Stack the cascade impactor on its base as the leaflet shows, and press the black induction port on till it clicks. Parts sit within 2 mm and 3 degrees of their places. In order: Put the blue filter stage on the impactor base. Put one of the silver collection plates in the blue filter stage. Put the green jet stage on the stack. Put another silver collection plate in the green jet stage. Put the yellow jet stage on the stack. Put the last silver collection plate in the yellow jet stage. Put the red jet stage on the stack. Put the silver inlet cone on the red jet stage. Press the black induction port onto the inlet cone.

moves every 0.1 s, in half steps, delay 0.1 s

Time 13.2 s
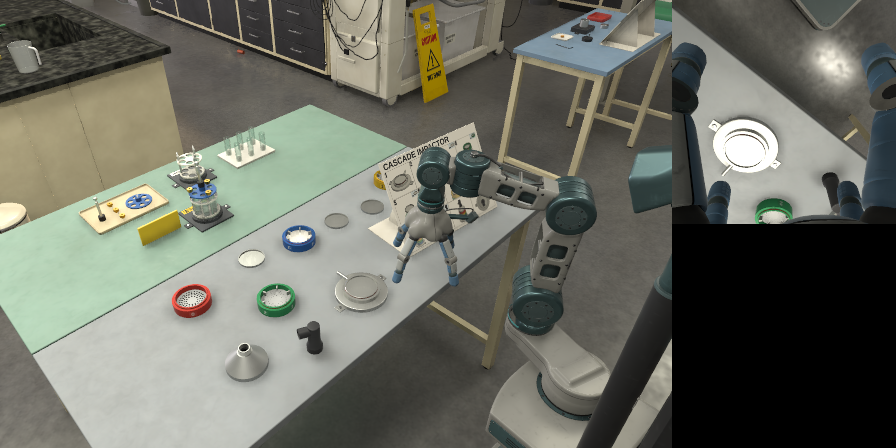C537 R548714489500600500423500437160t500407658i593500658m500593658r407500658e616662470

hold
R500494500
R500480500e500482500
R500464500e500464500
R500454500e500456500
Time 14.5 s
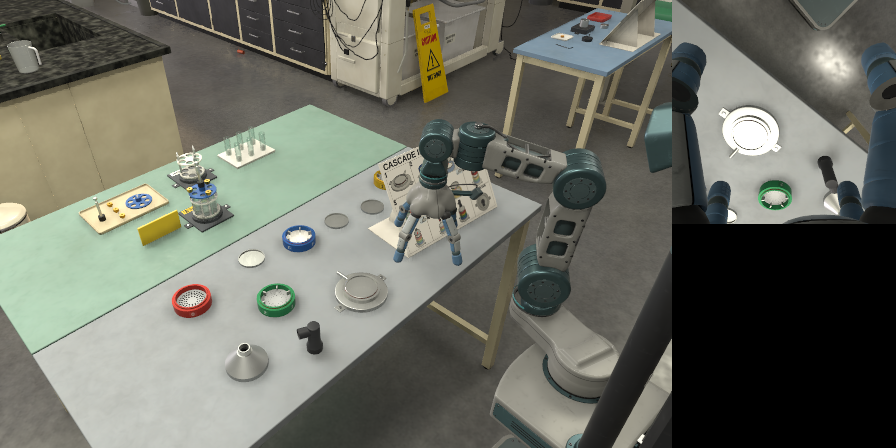C537 R548697489500600500423500437160t500407658i593500658m500593658r407500658e616645470

hold
R500500500
B500500494
B501500483
B502500469
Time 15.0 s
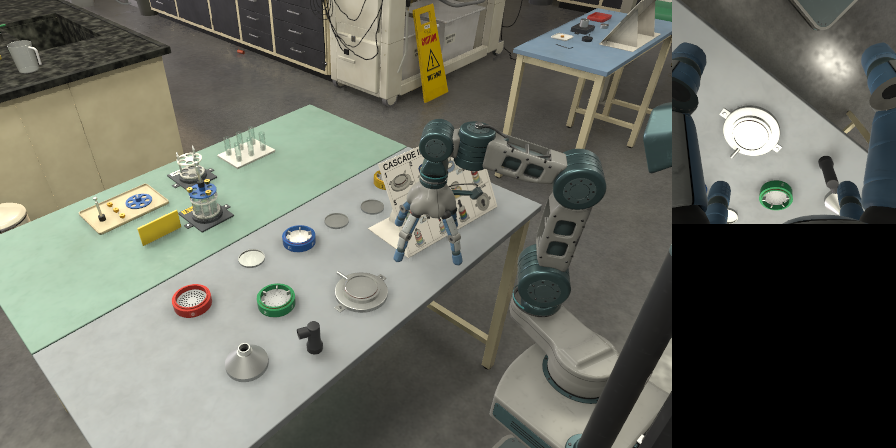C537 R548697489500600500422500437160t500407658i593500658m500593658r407500658e617645470

R503500503 B503500457
B504500447
R501500502 B505500439
B505500432
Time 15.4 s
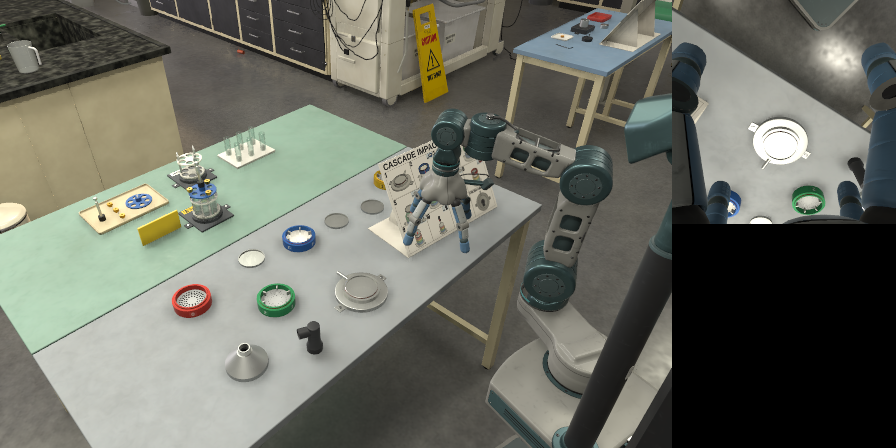C537 R558697503500600500414500449160t500407658i593500658m500593658r407500658e622645474

B505500428
B505500426
B505500426
B505500429
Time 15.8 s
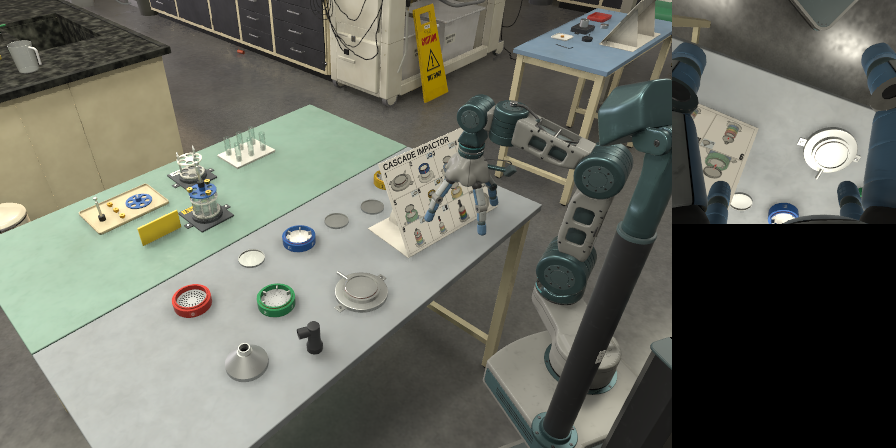C537 R577698521500600500405500469160t500407658i593500658m500593658r407500658e633645479

B505500434
B505500441
B504500450
B503500461
